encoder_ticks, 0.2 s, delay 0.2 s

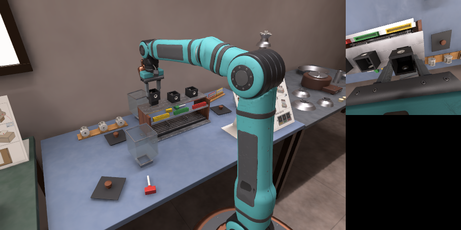R joints 9 5 92 0 82 5, 706 -106 236, 0 0 -100, 24 97 0, 53. Base. Camera -47 526 668, 60 -62 -50, -72 -69 -1
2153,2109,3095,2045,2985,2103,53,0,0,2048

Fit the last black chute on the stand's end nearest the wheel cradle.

2153,2111,3104,2046,2978,2109,43,0,0,2048
